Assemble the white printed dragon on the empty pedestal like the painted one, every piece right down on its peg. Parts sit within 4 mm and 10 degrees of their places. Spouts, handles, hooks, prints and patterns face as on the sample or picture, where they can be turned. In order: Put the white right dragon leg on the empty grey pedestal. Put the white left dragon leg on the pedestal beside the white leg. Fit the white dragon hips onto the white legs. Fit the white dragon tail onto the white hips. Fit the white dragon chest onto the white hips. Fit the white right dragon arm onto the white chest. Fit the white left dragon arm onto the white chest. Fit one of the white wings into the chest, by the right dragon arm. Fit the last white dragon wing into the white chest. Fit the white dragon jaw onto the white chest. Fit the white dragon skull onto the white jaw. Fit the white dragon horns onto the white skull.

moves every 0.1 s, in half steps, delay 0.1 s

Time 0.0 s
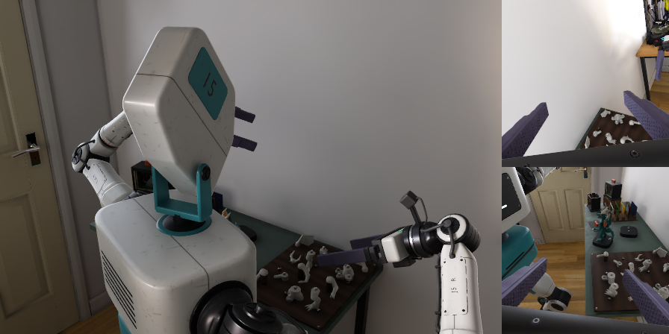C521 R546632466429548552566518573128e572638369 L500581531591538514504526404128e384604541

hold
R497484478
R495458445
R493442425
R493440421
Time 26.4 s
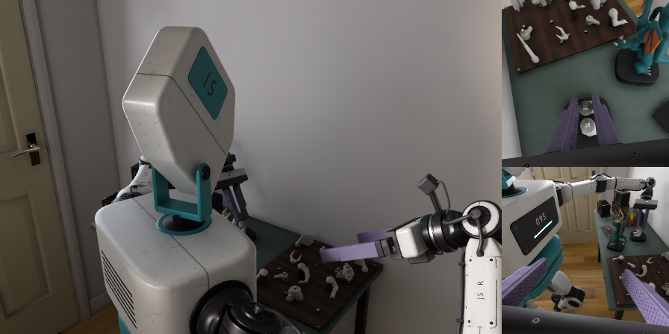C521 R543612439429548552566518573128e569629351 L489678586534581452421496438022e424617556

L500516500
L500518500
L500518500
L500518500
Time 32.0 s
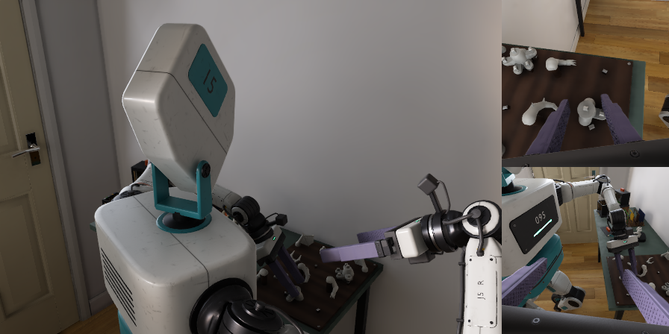C521 R543612439429548552566518573128e569628351 L530688507554582482469500405053e430618556

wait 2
L500500500500500500460
L500500500500500500460
L500500500500500500460
L500500500500500500460
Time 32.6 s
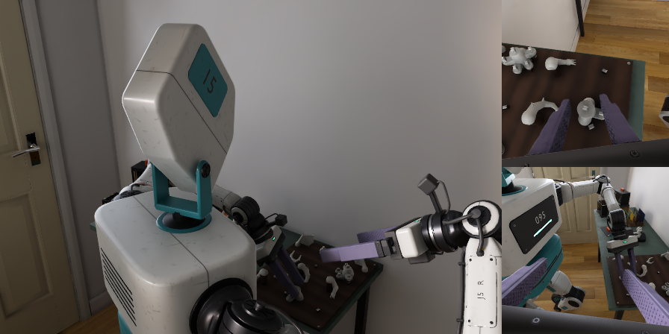C521 R543612439429548552566518573128e569628351 L530688507554582482469500405049e430618556

L500500500500500500472
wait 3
L500496500
L500488500
L500480500
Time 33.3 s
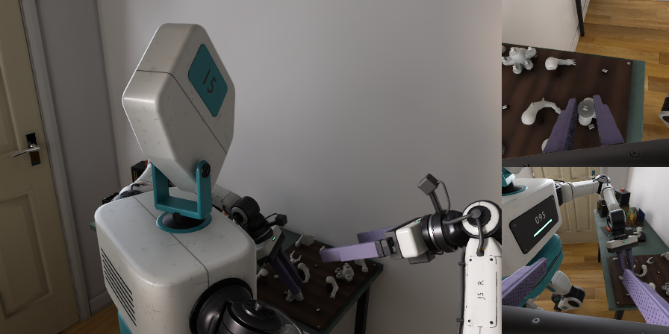C521 R543612439429548552566518573128e569628351 L530688507554582482469500405027e430618556

L500472500
L500472500
L500478500
L500486500
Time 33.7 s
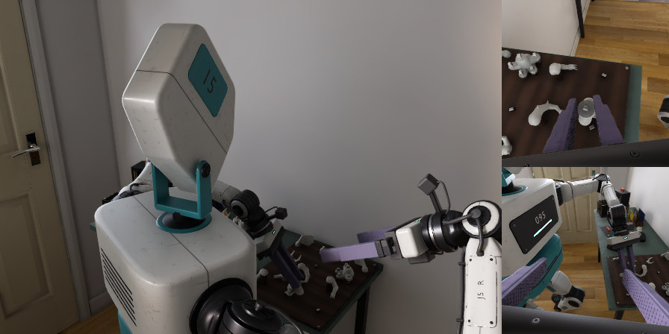C521 R543612439429548552566518573128e569628351 L530683507554582482469500405027e429616557

L500494500
hold
hold
L501484503500498500500
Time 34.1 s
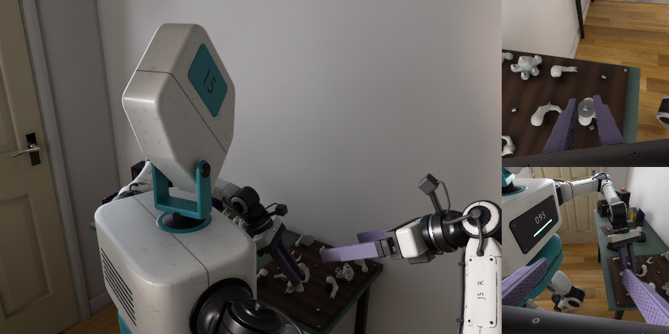C521 R543612439429548552566518573128e569628351 L530681507554582482469500405027e429615557

L504468508500496500500
L511452523500488500500e498472499
L520444539500478500500e500470500
L528446553500470500500
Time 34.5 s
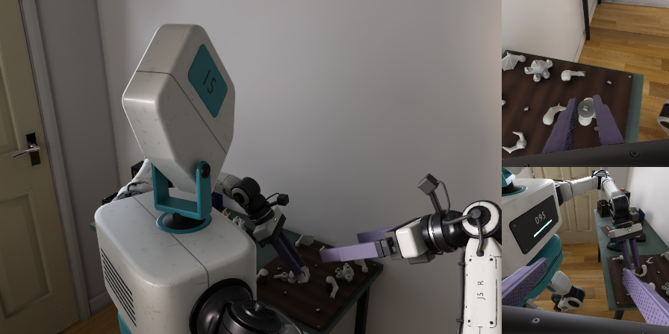C521 R543612439429548552566518573128e569628351 L531674509555582484473500404027e429612556

L531454562500466500500
L531462567500464500500
L531472567502462501500
L529476566503462499500
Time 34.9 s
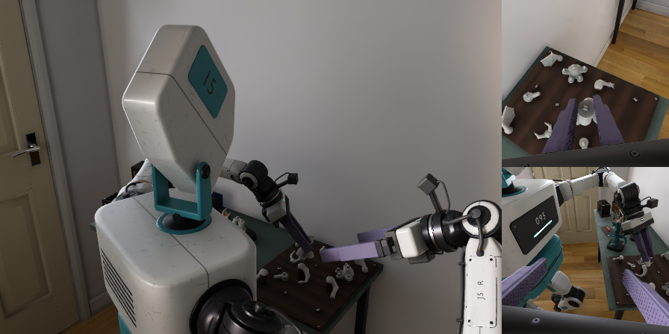C521 R543612439429548552566518573128e569629351 L538663524557582500502499400027e431608556

L527480565501464498500
L524486564500464500500
L522490561502462501500e534484495
L521490559502462501500
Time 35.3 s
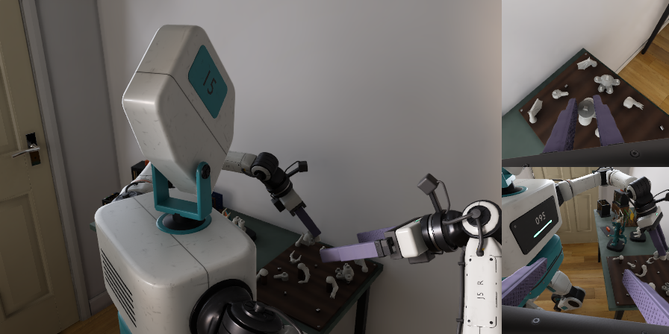C521 R543612439429548552566518573128e569629351 L544659539554582516530499405027e437606556

L517492559501464498500
L513496558501464498500
L510498555500464500500
L507498551500462500500
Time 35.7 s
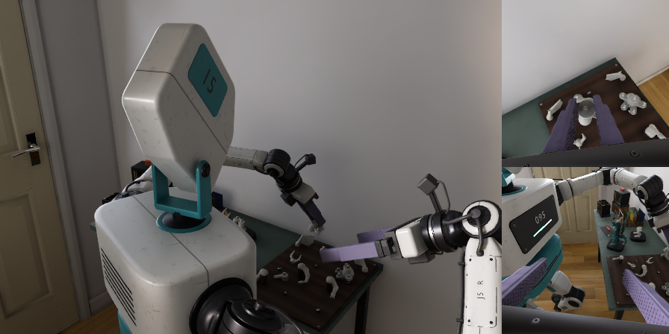C521 R543612439429548552566518573128e569628351 L548658550549582530552499415027e444603554

L503498550502462501500
L499498549502464501500
L496500545500464500500
L491500543500464500500
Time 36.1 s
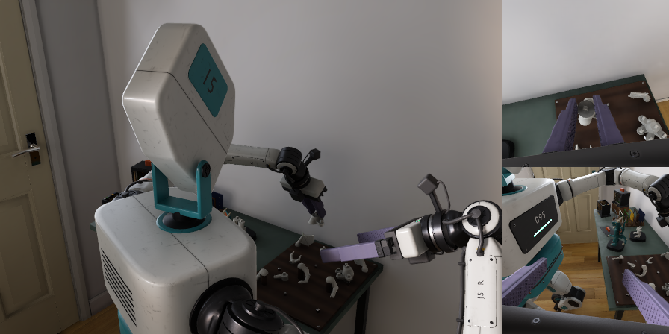C521 R543612439429548552566518573128e569628351 L549658563537582544577500436027e451603553

L487500542501464498500e520492492
L484500539501464498500
L478498537502462501500
L474500535502462501500
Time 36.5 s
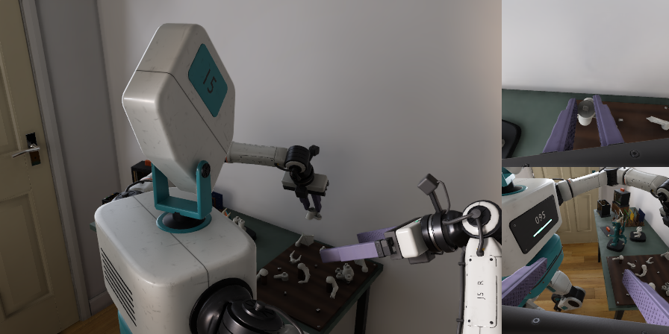C521 R543612439429548552566518573128e569628351 L546658572524582552592499460027e455602551

L471502532500464500500
L466500530500464500500
L463500527500464500500
L459500525500464500500
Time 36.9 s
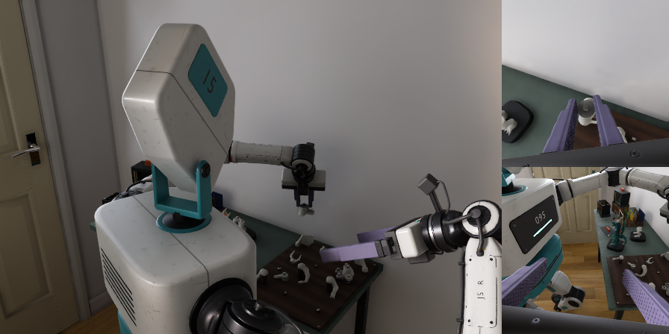C521 R543612439429548552566518573128e569628351 L539658579508582557599499488027e459602549

L455500524500462500500
L452500521500462500500
L448500519500464500500
L444500518500464500500
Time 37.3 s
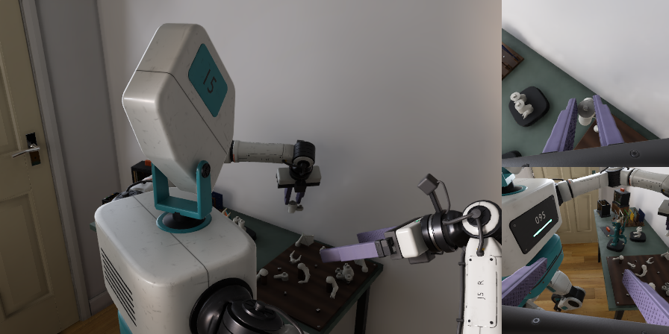C521 R543612439429548552566518573128e569628351 L529658584492582557599499516027e459602549

L441500517499464502500
L438500513499464502500
L436500511500462500500
L434500512500462500500e479490505
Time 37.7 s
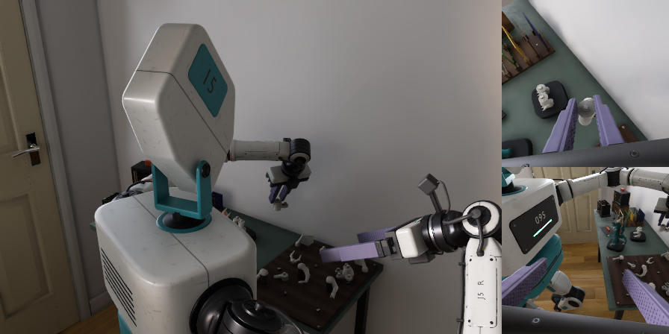C521 R543612439429548552566518573128e569628351 L517658587478582552592499540027e457603550

L432500511500464500500e477480504
L431500509502464501500e473476503
L429504508500462500500e476474502
L427512507499462502500e471482502
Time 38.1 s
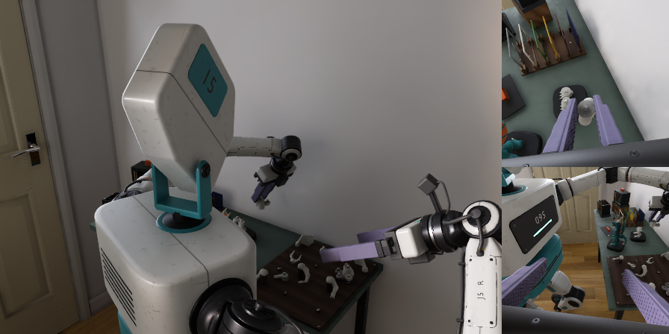C521 R543612439429548552566518573128e569628351 L500658590462582543574499567027e451599552

L427520507499464502500
L438534505500470500500
L456542503500478500500
L476538502
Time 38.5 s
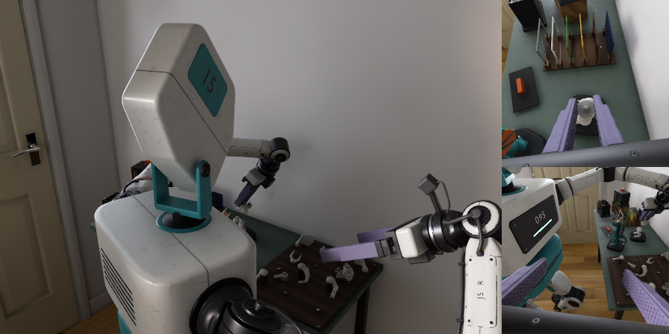C521 R543612439429548552566518573128e569628351 L485664592453582532555499583027e445599553

L493528502500498500500
L500516500
hold
hold
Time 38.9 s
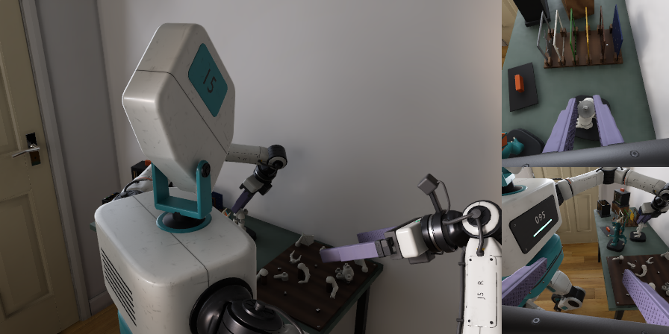C521 R543612439429548552566518573128e569628351 L483669592452582531553499585027e444602554

hold
L502502501498500499500
L503506499
L503510499
L501510498
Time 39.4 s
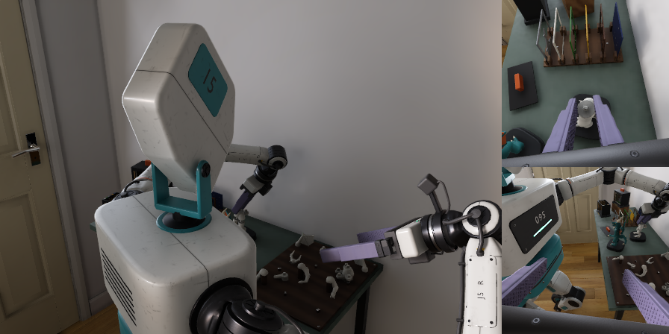C521 R543612439429548552566518573128e569628351 L484670592452582530553500585027e444602554

L500510500500496500500
L498512499500488500500
L498516499498488499500
L498522499498494499500
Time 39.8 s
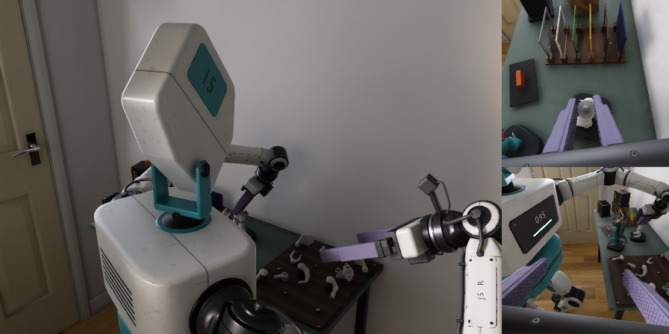C521 R543612439429548552566518573128e569628351 L484671592450582528548499588027e446603554

L498526499
L498532499
L499536502
L500502500498500499500
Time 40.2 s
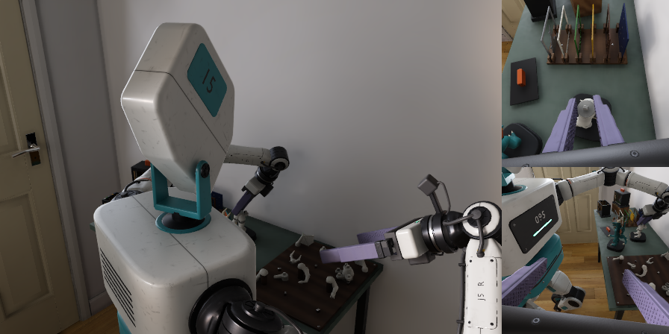C521 R543612439429548552566518573128e569628351 L484671592449582528547499588028e446603554

L500502500
hold
hold
hold
